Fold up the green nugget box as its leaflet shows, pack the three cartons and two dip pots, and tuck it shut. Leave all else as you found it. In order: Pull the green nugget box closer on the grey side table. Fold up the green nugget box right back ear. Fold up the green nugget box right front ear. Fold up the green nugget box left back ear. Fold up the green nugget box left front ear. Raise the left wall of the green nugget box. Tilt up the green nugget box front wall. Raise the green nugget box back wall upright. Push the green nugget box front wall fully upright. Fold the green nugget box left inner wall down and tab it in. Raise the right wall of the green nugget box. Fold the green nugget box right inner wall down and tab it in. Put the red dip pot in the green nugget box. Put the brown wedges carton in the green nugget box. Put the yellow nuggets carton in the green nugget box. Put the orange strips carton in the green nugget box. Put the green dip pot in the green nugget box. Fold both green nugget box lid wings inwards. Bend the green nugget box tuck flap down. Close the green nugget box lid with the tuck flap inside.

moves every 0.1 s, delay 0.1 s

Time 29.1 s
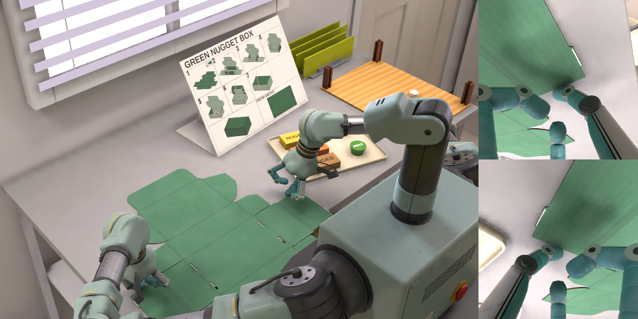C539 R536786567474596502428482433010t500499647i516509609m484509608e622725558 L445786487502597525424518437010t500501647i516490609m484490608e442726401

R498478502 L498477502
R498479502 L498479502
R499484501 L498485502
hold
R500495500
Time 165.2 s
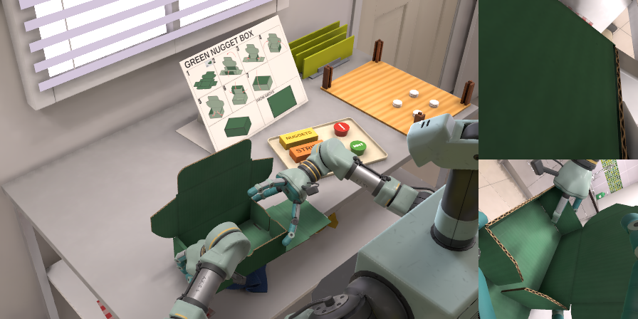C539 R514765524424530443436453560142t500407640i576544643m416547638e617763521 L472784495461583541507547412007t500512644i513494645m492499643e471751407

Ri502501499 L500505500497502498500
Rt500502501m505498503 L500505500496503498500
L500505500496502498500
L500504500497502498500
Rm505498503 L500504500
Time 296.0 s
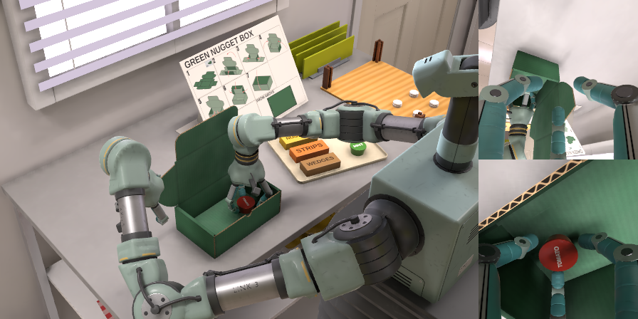C539 R507783554500600500404500527059t500463646i532519646m468519646e576729568 L453735498507591541403516483045t500530646i527485647m474485647e470722419

Rm500501500
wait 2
R501495500
R502489500
R502475500
R503460500
R506449499500499500500
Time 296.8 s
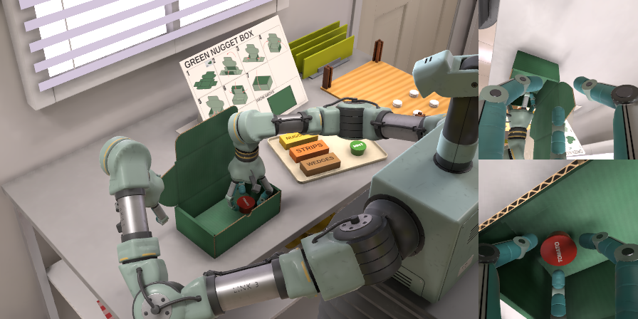C539 R507778554500600500404500527059t500463646i532519646m468519646e576725570 L453735498507591541403516483045t500530646i527485647m474485647e470722419

R512445499500496500500t500495500i504502500m496502500
R528456501500490500500t500491500i508504500m492504500
R544469506500482500500i507504500e529487527
R557484521499473499500e545502532
R562492536499466499500e554511532
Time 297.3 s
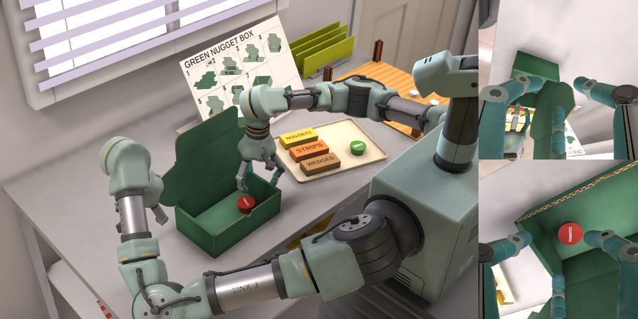C539 R517762555499600501401499511075t500454646i539522646m461523646e583715579 L453735497508591541403516483045t500530646i527485647m474485647e470722419

R564497550500461499500e560515530
R563499556500459500500e563518526
R563501558500458500500e564519521
R562504557500458500500e563520516
R560510557501458499500e560521510
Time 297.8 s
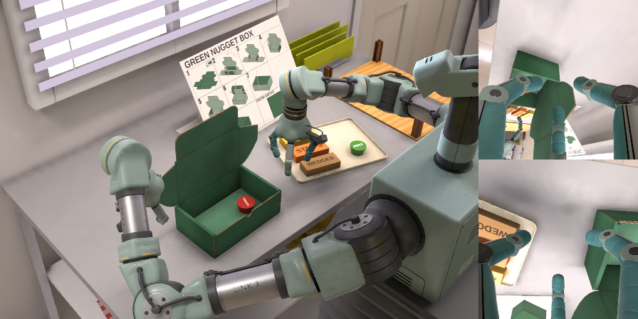C539 R541762576499600500409499459076t500454646i540523646m460523646e609722590 L453735498507591541403516483045t500530646i527485647m474485647e470722419

R556517557501459499500e556522505
R547524556501464499500e545526499
R536528551500471500500
R524523537500480500500
R514515523
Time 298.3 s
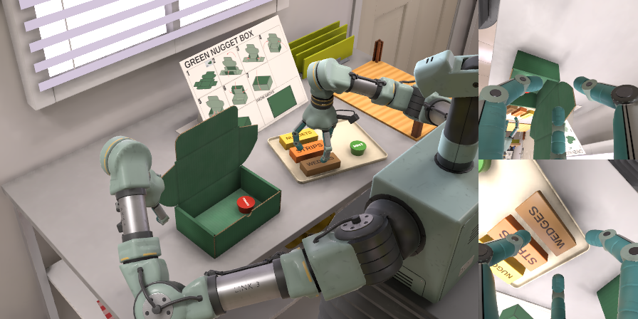C539 R559771596500600499437499422076t500454646i540523646m460523646e626732590 L453735498507591541403516483045t500530646i527485647m474485647e470722419

R507506510501495500500
hold
R501499500
hold
hold
R501505499
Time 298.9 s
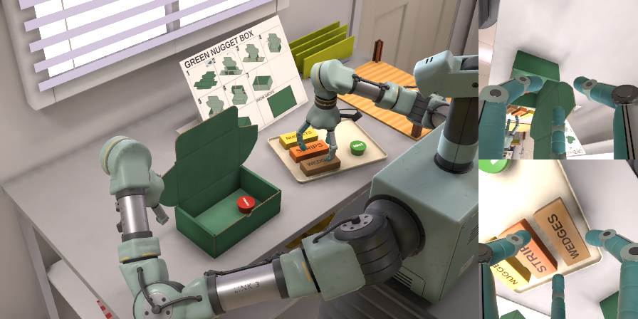C539 R560773599500600500440500420076t500454646i540523646m460523646e628733589 L453735498507591541403516483045t500530646i527485647m474485647e469722419

R501511498
R501521498500501500500
R500527498t500504500i496498500m504498500
R501525499t500512500i490494500m510494500
R501519498t500512500i490494500m510494500
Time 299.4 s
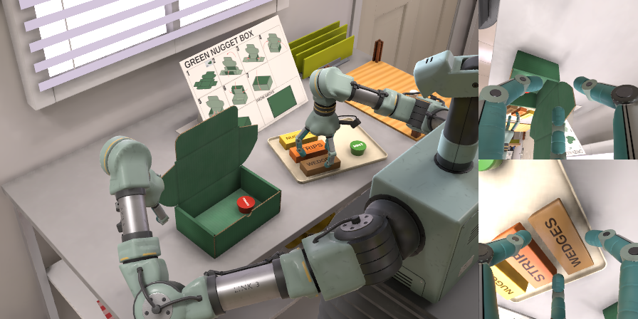C539 R560780599500600500440500420068t500458646i536521646m464521647e627739587 L453735498507591541403516483045t500530646i527485647m474485647e469722419

Rt500512500i490494500m510494500
Rt500501499i497498499m502499499
Rt500504498i491495497m506498498
R502503498t500508497i485492495m511495496
R502502498t500510498i485492496m512496497
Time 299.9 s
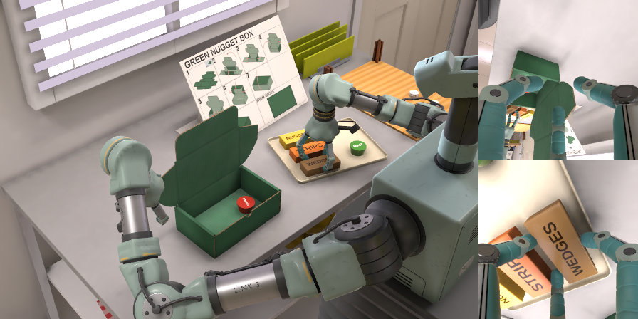C539 R560782599500600500440500420056t500464646i534519646m470515645e627740586 L453735498507591541403516483045t500530646i527485647m474485647e469722419

R502500498t500511498i484491496m512496497
R502493498
R501483497500501500500i485490496e497491504
R499468494500503500500m511498497
R495456488500507500500
R486453474500516500500
